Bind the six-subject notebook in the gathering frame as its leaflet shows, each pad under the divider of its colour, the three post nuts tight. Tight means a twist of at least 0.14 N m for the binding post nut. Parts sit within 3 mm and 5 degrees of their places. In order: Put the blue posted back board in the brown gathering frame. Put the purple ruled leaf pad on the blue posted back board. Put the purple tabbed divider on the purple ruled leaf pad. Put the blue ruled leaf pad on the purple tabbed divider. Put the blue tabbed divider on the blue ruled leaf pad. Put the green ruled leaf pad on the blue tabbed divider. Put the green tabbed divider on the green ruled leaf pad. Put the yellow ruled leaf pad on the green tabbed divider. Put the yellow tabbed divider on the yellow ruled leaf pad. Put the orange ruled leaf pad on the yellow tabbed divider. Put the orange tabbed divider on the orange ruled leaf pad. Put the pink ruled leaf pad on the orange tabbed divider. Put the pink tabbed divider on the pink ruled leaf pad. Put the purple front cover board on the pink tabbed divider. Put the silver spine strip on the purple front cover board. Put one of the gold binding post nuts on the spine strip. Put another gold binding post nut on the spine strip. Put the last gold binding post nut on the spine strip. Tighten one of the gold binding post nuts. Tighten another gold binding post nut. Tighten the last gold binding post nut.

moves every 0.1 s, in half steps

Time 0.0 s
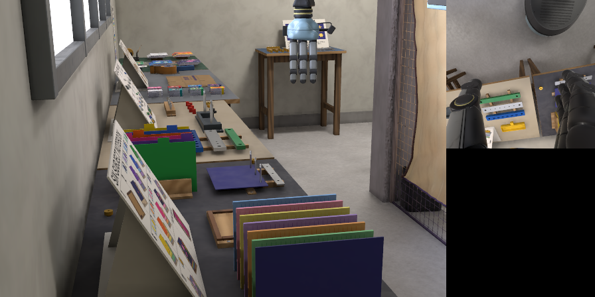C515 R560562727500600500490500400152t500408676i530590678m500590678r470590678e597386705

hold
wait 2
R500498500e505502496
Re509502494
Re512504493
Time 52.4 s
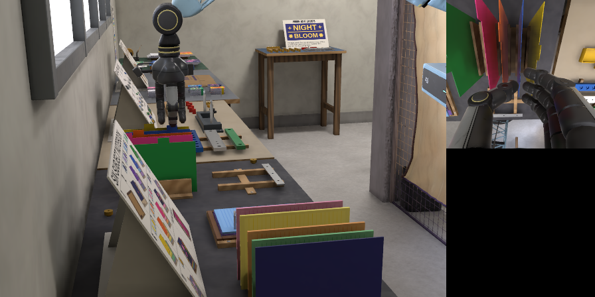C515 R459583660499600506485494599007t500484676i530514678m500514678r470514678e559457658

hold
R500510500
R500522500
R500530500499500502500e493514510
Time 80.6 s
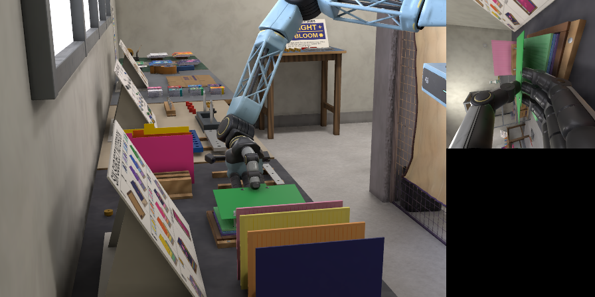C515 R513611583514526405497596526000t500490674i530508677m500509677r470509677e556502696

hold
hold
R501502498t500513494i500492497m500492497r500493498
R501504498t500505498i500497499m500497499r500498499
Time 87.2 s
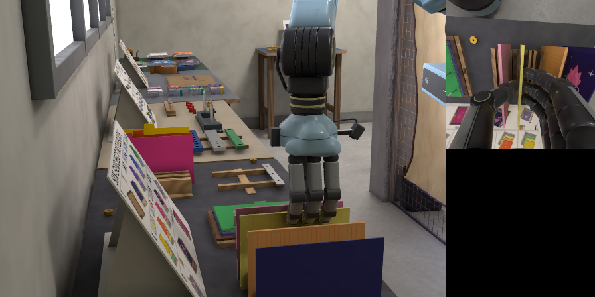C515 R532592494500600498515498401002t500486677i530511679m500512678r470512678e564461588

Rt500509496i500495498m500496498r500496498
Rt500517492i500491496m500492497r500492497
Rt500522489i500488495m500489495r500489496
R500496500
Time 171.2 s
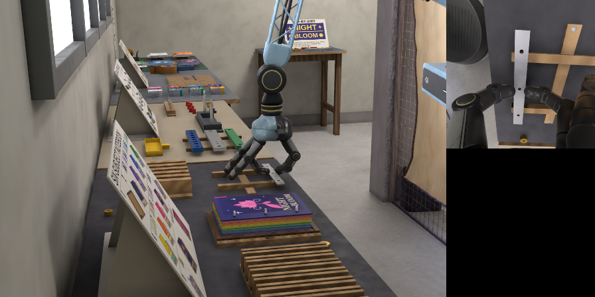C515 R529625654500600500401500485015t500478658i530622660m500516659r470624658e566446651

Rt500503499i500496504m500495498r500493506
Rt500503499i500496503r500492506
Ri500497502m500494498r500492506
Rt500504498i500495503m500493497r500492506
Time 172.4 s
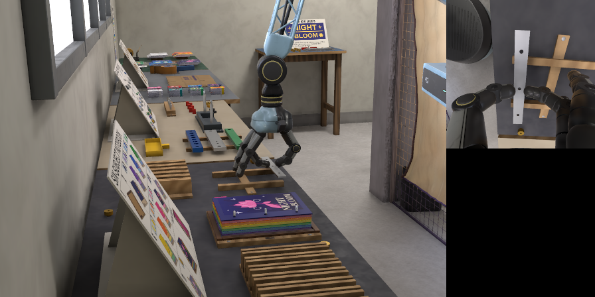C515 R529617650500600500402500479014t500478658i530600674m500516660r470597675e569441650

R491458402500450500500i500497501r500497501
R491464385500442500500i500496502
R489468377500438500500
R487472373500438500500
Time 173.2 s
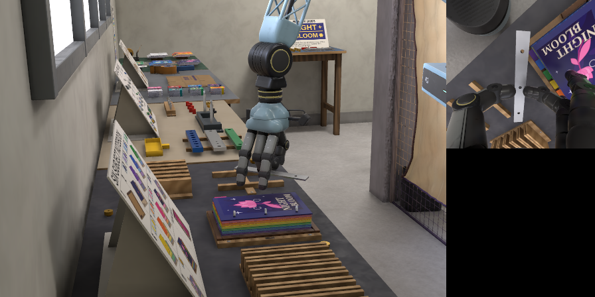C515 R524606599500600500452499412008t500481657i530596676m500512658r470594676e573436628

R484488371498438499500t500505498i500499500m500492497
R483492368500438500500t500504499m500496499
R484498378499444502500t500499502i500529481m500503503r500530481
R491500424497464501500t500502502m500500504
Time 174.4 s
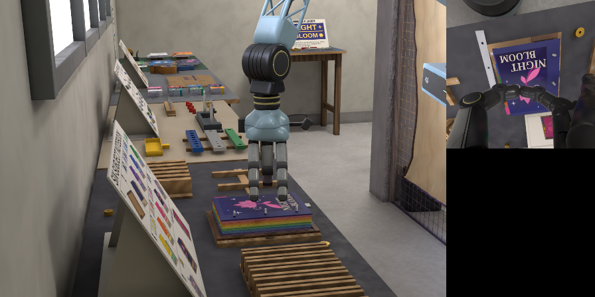C515 R520605573500600499495499400000t500488658i530620661m500507660r470619662e569441618

Ri500495504r500493505
R502498504500504500500
R509498511500524500500t500497500i500503498m500503500r500501500
R518496520500548500500t500488502i500507494m500513500r500508494
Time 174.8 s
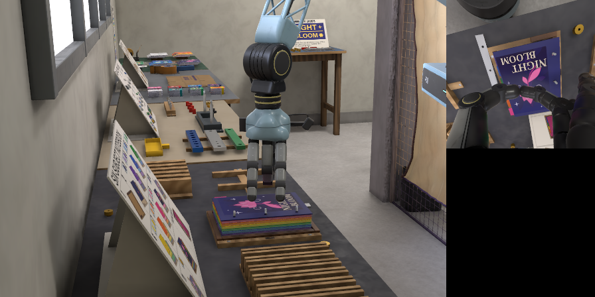C515 R522605574500600499484499401000t500486658i530616664m500508660r470615665e570441618

R527496528500570500500t500485501i500509492m500518500r500511491
R532496531500582500500
R534498535501588498500r500505496
R534502535501590498500
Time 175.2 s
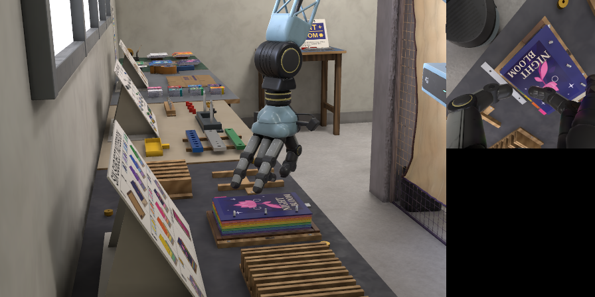C515 R528604581500600499432499427028t500473659i530624657m500525660r470625657e576436613

R532504534503590499500t500499499
R531506533503590499500m500501500
R530506530501590498500
R529508532500590500500
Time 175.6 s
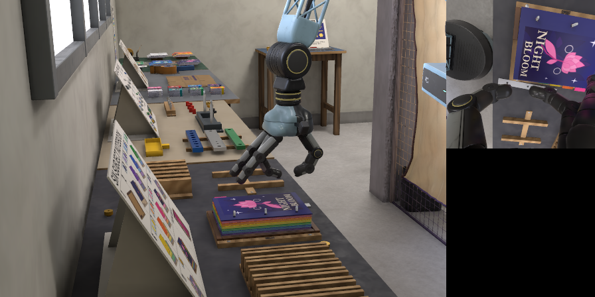C515 R534606587500600499401500484030t500472658i530624657m500526660r470625657e581433607

R529510532500590500500
R529514529501590498500
R527516528501590498500
R525518527503588499500
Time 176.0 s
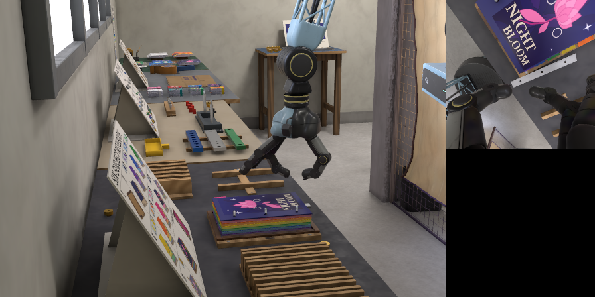C515 R539608592500600500408500540030t500472658i530624657m500526660r470625657e583432602

R526520525503588499500
R523522523500588500500
R518524520500582500500
R515524517500574500500
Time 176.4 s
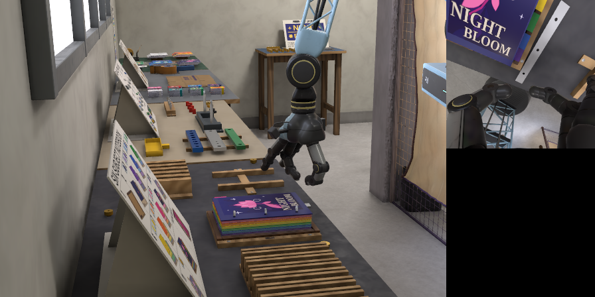C515 R544613598500600500455500590030t500472658i530624657m500526660r470625657e583435597

R511524512502562501500
R509524508500550500500
R504520505500538500500
R501516503500526500500
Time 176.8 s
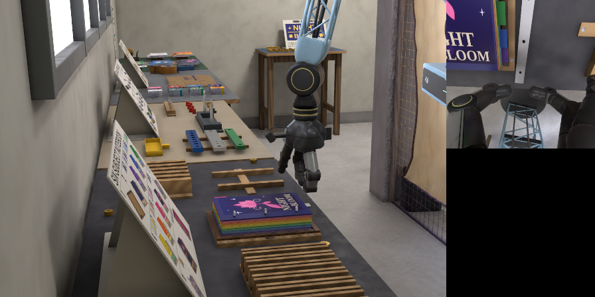C515 R546617599500600500486500599030t500472658i530624657m500526660r470625657e580438595

R502510501500514500500
hold
hold
hold
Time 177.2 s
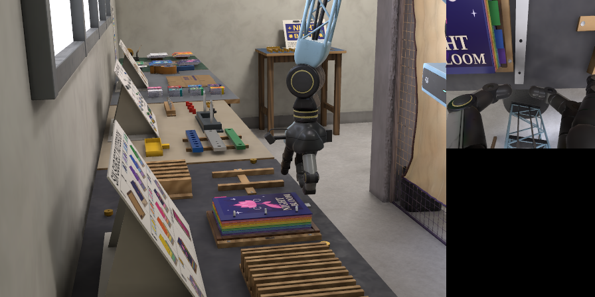C515 R546619599500600500492500600030t500472658i530624657m500526660r470625657e579439595

R499510497502498501500
R499522497
R501530498
R500532500
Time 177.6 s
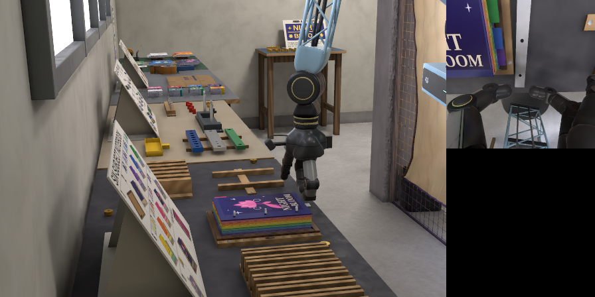C515 R546622599500600501492499600030t500472658i530624657m500526660r470625657e577442594

R500530500
R500524500
R500518500
R500514500
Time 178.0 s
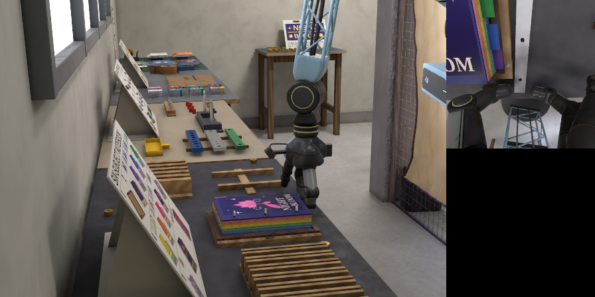C515 R546628599500600501491499600030t500472658i530624657m500526660r470625657e572446595

R500510500
R502508501
hold
hold
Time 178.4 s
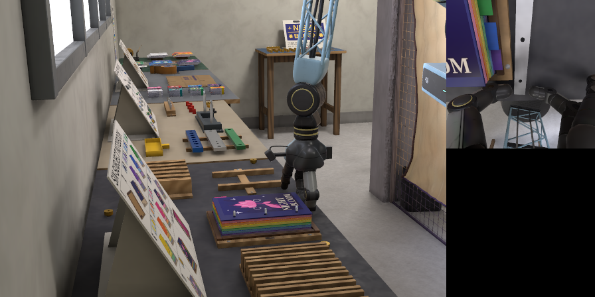C515 R546629599500600500491500600030t500472658i530624657m500526660r470625657e571447596

hold
R500502500
R500504500
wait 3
Rt500503501m500497501
R500502500t500505501m500496501
R500500500m500496500
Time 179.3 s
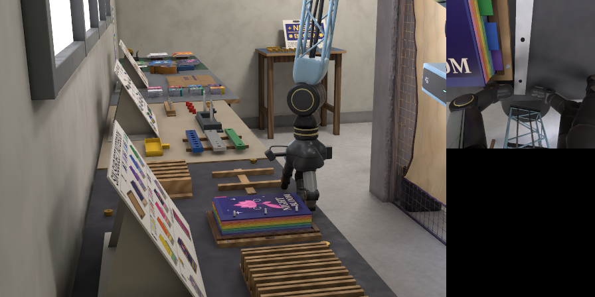C515 R546629599500600500492500600025t500475658i530624657m500523660r470625657e571447596

Rt500504500m500495500
Rt500503500m500495500
Rt500503500m500495500
Rt500503500m500495500
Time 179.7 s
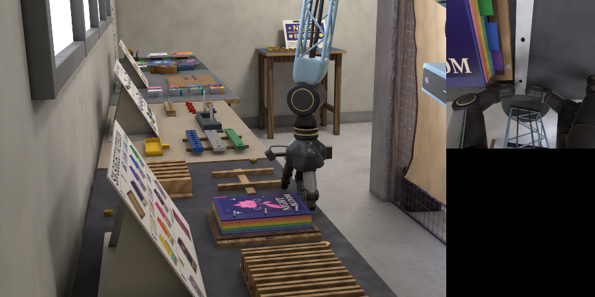C515 R546629599500600500492500600016t500478658i530624657m500518660r470625657e571447596

Rt500503500m500495500
Rt500499500m500499500
R500500500t500501499i500498502m500497498r500498502
R500498500t500502498i500495504m500496497r500495505
R502496501t500503498i500493506m500495497r500494506
R508496503t500504498i500492506m500495498r500494505
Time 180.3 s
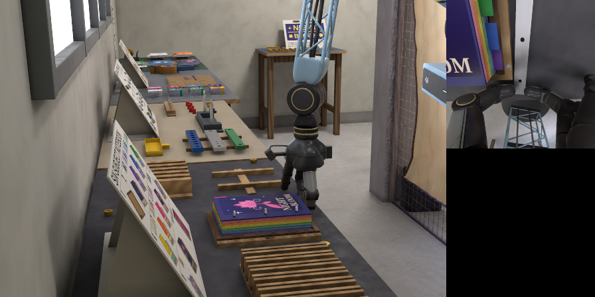C515 R546629599500600500492500600014t500478658i530620660m500516660r470621661e571447596

R515498503i500492506m500494498r500494505
R524498504t500505498i500492506m500493497r500494505
R531498504i500492505m500492497r500495504
R538500504t500506497i500492505m500492496r500495503
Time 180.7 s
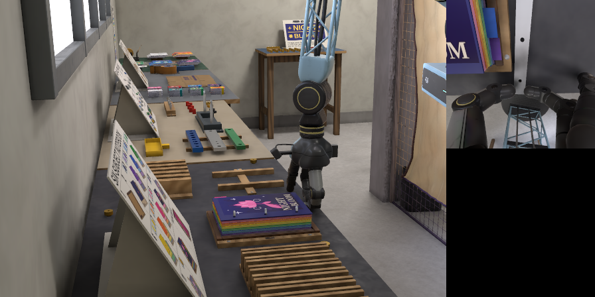C515 R550628600500600501491499600014t500478658i530613666m500516660r470613667e572446598

R542500506498500499500i500492505r500496503
R544502506i500492505r500498502
R543502508
R543502505i500492505
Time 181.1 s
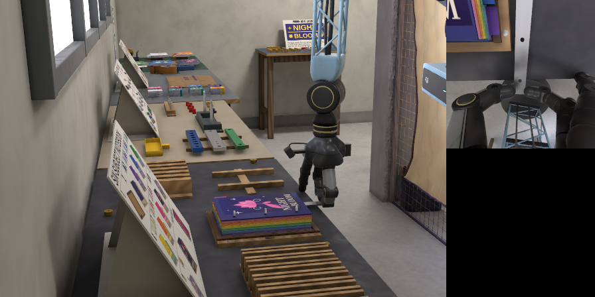C515 R559628601499600501491499600014t500479658i530609668m500516660r470608670e572444601

R540504505i500492505r500498501
R531504504i500492505r500496502
R523502506i500491504r500496502
R515500503r500496502
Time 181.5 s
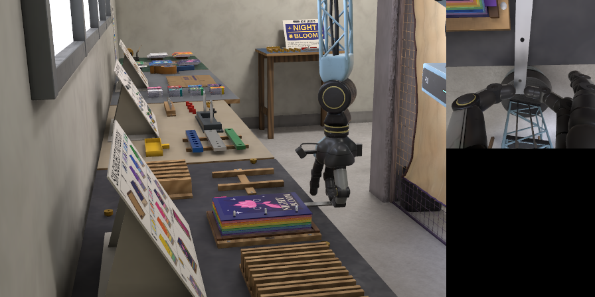C515 R565629602500600501491499600014t500479658i530601673m500516660r470605672e570444607

R511500502i500495502r500495503
R506500502
hold
hold
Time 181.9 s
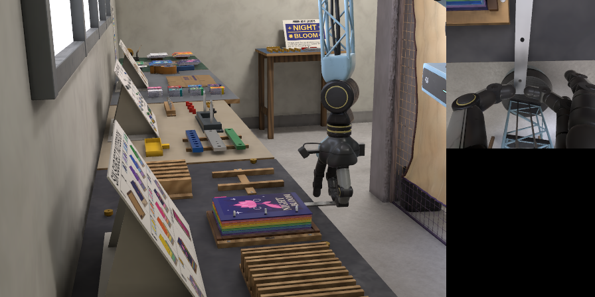C515 R567629602500600500491500600014t500479658i530595676m500516660r470600675e569444608

hold
Rt500503499m500496498
Rt500501500m500499500
Rt500499500m500501500
hold
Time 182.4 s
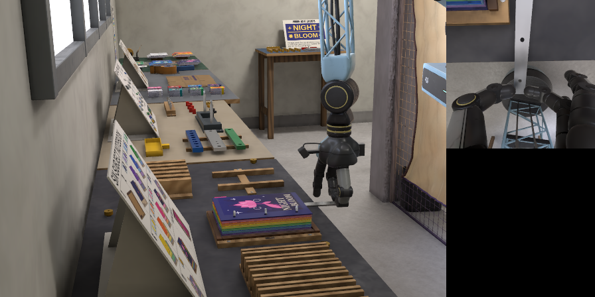C515 R567629602500600500491500600014t500478658i530595676m500516660r470599675e569444608

Rt500498500m500502500
Rt500496500i500513494m500505500r500511494
Rt500493500i500517491m500508500r500518488
Rt500495500i500517490m500508500r500516489
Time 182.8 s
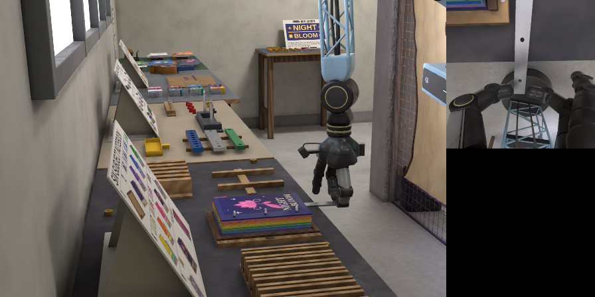C515 R567629602500600500491500600022t500475658i530605671m500521660r470610669e569444608

Ri500516489m500505500
Ri500514490r500508494
Ri500510492
Rr500505496
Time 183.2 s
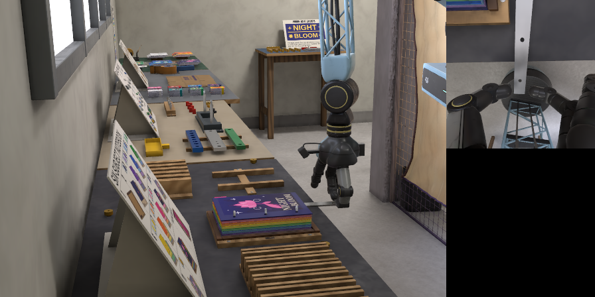C515 R567629602500600500491500600030t500472658i530623659m500526660r470618663e569444608

Rr500505496
Rr500505496
Ri500501499r500505495
hold
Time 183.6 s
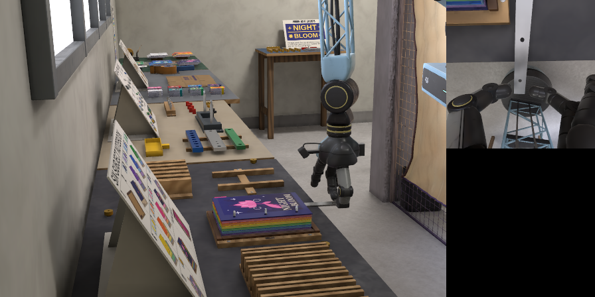C515 R567629602500600500491500600031t500472658i530624657m500526660r470623658e569444608

R500494500r500502498
R500482500
R493472500
R478466497
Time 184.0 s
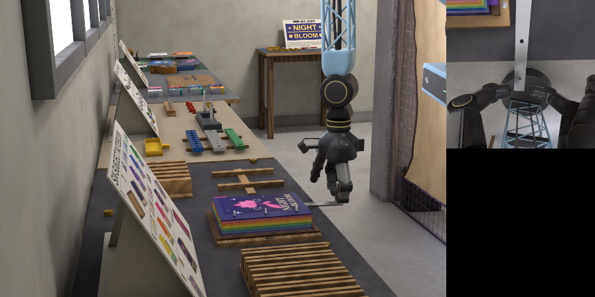C515 R566625602500600500491500600031t500472658i530625657m500526660r470625657e572441607

R460474495
R446488495
R442500497
R445502496
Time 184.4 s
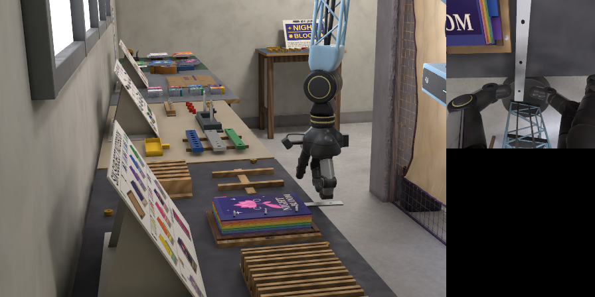C515 R555623601500600500492500600031t500472658i530625657m500526660r470625657e576439601

R450502495
R456502497
R465506498
R475506498
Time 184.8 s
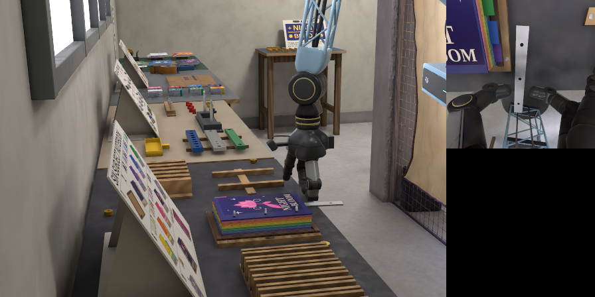C515 R547623600500600500491500600031t500472658i530625657m500526660r470625657e576442596

R484504499
hold
hold
hold
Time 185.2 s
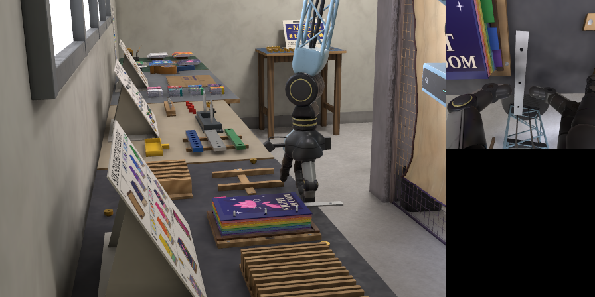C515 R545624600500600500491500600031t500472658i530625657m500526660r470625657e575443596

R498508499
R498516499
R500520500
R502520501
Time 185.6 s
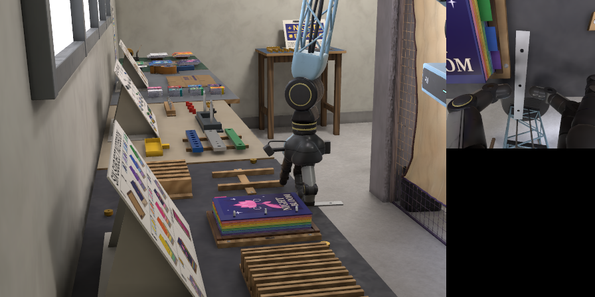C515 R545627600500600500491500600031t500472658i530625657m500526660r470625657e573445596

R502516501
R500512500
R500508500
hold
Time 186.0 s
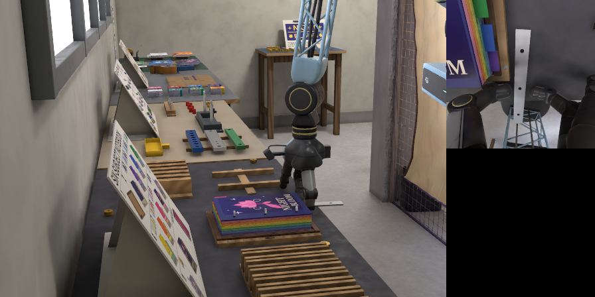C515 R545629600500600500491500600030t500472658i530625657m500526660r470625657e571447597

R500502500
R500502500
hold
Rt500501500
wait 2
Rt500504500m500497500
Rt500505500m500495500
hold
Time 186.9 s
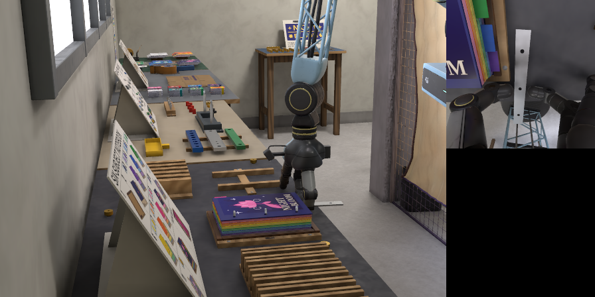C515 R545629600500600500491500600024t500475658i530625657m500522660r470625657e571447597

Rt500504500m500495500
Rm500495500
Rt500503500m500495500
Rt500503500m500495500
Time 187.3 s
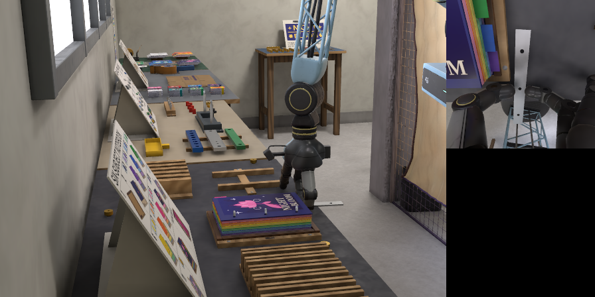C515 R545629600500600500491500600016t500478658i530625657m500518660r470625657e571447597

Rt500504500m500495500
Rt500500499m500499499
Rt500502498i500496503m500496497r500496503
Ri500493506r500493506
Rt500503499i500492506m500495498r500492506
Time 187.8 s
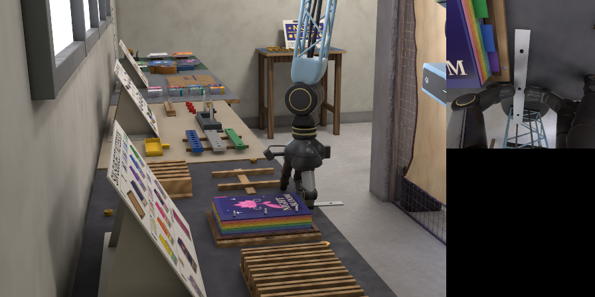C515 R545629600500600500491500600015t500478658i530620660m500516659r470620661e571447597

Ri500493505r500493506
Ri500492506r500492506
Rm500495498r500492505
Rt500504498i500493505m500494498r500492505
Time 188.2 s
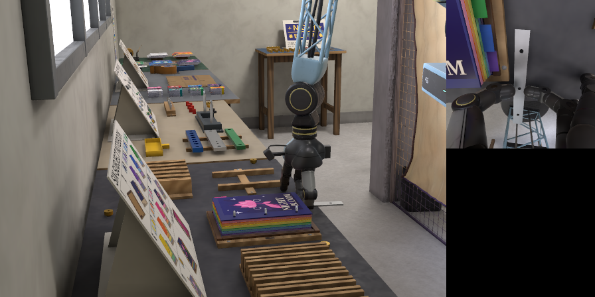C515 R545629600500600501492499600014t500478658i530617663m500516660r470614665e571447596

Rt500505498i500492505m500493497r500492505
R501500498i500492505m500492497r500492505
R501498498
R499496497t500506497i500492505m500492496r500492505
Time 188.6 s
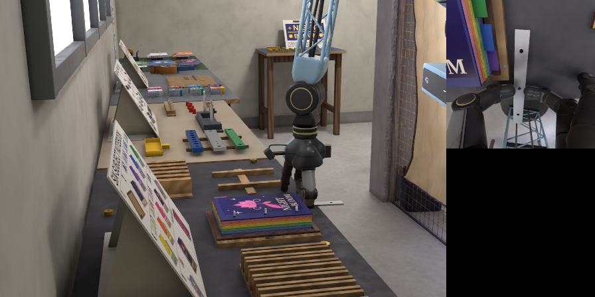C515 R545628600500600501492499600014t500478658i530613666m500516660r470610668e572447595

R499482497i500492505r500492505
R498460499i500492505r500492505
R500430500i500493504r500492505
R499404502i500493504r500491504
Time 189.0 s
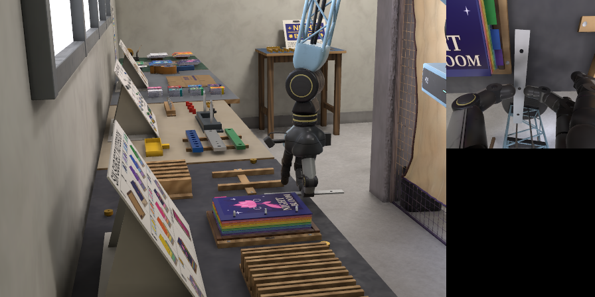C515 R545618600500600500491500600014t500478658i530604671m500516660r470600674e577441595

R498404496500488500500
R496430492500464500500i500495503
R490460486501446498500i500495503r500499501
R485478480501436498500i500495503
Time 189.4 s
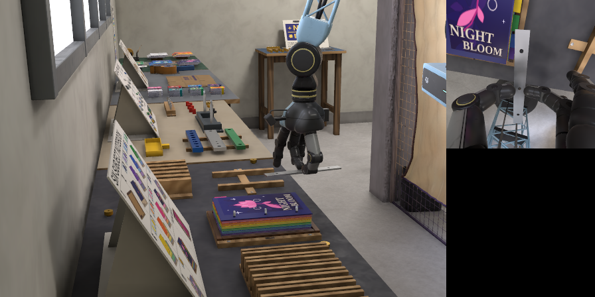C515 R544606599500600500471500596014t500478658i530598674m500516660r470595676e589430594

R483486472500434500500
R482490469500434500500
R479492467500434500500
R479494464498434499500
